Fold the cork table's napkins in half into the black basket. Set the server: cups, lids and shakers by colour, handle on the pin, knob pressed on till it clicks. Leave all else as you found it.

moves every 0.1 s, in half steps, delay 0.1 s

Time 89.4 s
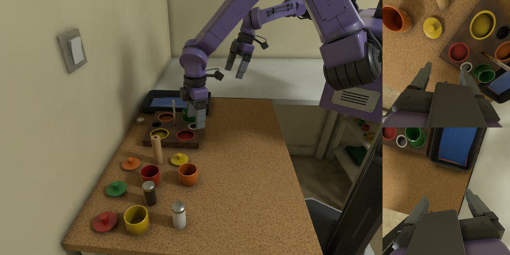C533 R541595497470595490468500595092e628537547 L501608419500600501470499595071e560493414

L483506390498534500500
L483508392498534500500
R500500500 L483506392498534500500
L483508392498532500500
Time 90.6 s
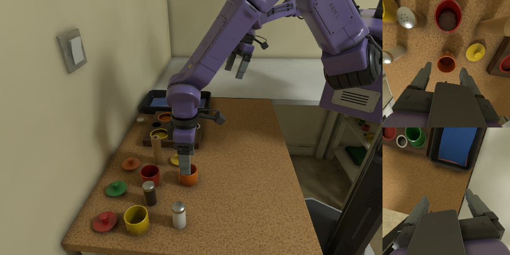C533 R541595497470595490468500595092e628537547 L495617381501600500511500599071e550497387

L500512500500500502500
hold
hold
hold
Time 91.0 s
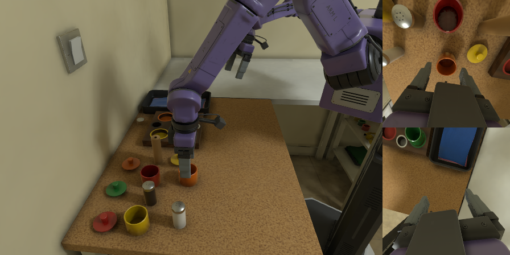C533 R541595497470595490468500595092e628537547 L495619381500600500511500599071e548499387

L500504500
L500510500
L500518500
L500526500
L500532502
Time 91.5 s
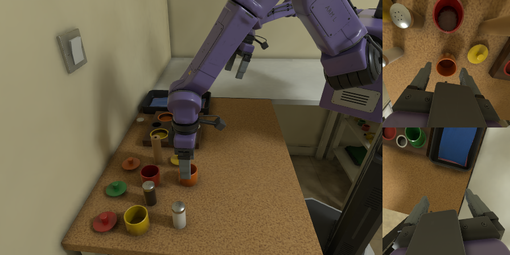C533 R541595497470595490468500595092e628537547 L495621381500600500511500599071e547500387

L500532502
L502526502
L500518500
L502512500
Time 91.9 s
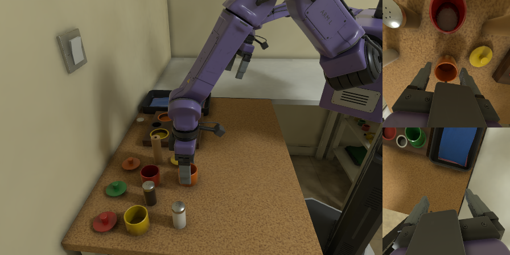C533 R541595497470595490468500595092e628537547 L495626381500600500511500599071e544503387

hold
hold
hold
L500498500500500500497
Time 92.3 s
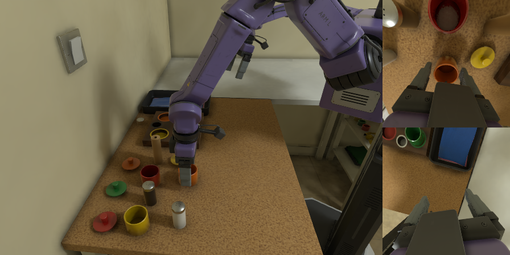C533 R541595497470595490468500595092e628537547 L496627381500600500511500599071e544503387

hold
L500498500500500500497
hold
L500500500500500500497
